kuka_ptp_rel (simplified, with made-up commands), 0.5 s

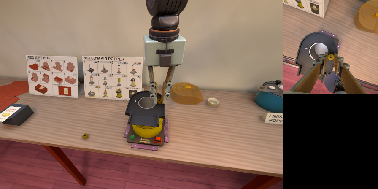R joints -30 28 112 0 40 20, 619 346 200, 0 0 -100, 19 -98 0, 23. Torso joints 52. Base. Camera 202 349 545, 77 13 -62, 14 -99 -3

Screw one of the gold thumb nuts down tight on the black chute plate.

PTP_REL {A1 0.01, A2 0.07, A3 0.04, A4 0.01, A5 -0.11, A6 15.47}
GRIP(0.0)
